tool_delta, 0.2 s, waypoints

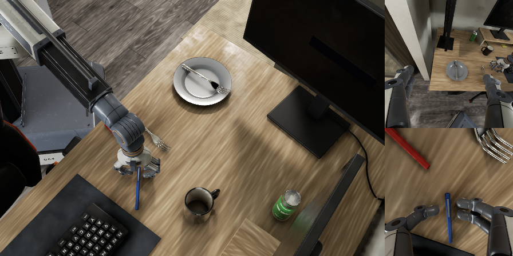R -88 1171 490, 6 100 -6, 100 -6 1, 29, tips 0 -25 130, 12 21 130, -12 21 130. L 12 779 1072, 55 64 -54, -63 -12 -77, 126, tips 0 75 145, 12 -74 147, -12 -74 147. Camera 1182, 5 87 48, 100 -6 0

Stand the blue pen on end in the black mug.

R501499511499500501497t500501499i500498500m500498500 L500500500
